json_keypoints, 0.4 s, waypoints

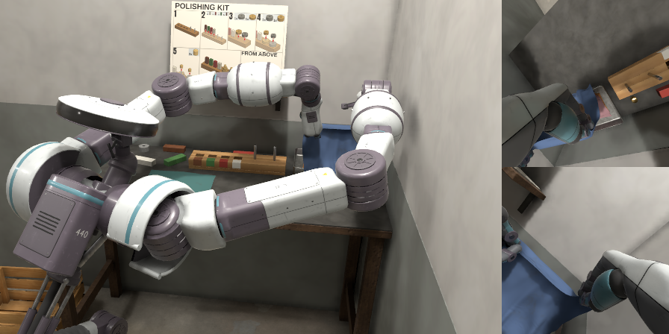R 1001 -403 1023, 43 -1 -90, 81 45 38, 0, tips 20 50 154, 30 61 154, 6 61 155. L 917 -227 994, 85 30 -43, 29 41 86, 0, tips 18 -54 152, 33 -62 155, 6 -62 154. Base. Camera -586 -866 1582, 78 46 -43, 52 -85 3
{"right": {"points": [948.8, -402.4, 1131.6, 992.7, -407.7, 1019.6, 1008.8, -398.7, 1027.3], "thumb": [19.9, 49.7, 153.6], "index": [30.4, 60.9, 154.4], "middle": [6.3, 61.3, 154.9]}, "left": {"points": [814.5, -263.1, 1045.4, 919.8, -223.4, 1002.6, 914.0, -231.6, 985.3], "thumb": [18.3, -53.5, 152.4], "index": [33.2, -61.5, 154.7], "middle": [6.3, -62.5, 153.7]}, "base": [0.0, 0.0, 0.000]}

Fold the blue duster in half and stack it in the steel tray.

{"right": {"points": [969.6, -393.3, 1127.5, 1018.3, -397.1, 1017.5, 1034.0, -388.0, 1025.9], "thumb": [23.9, 73.4, 144.8], "index": [29.2, 46.1, 148.4], "middle": [6.8, 53.6, 150.9]}, "left": {"points": [836.9, -252.0, 1037.6, 943.9, -210.3, 1001.5, 939.1, -218.3, 983.7], "thumb": [23.6, -73.0, 144.9], "index": [29.1, -46.2, 148.4], "middle": [6.7, -56.7, 151.0]}, "base": [-0.3, -0.1, 0.000]}
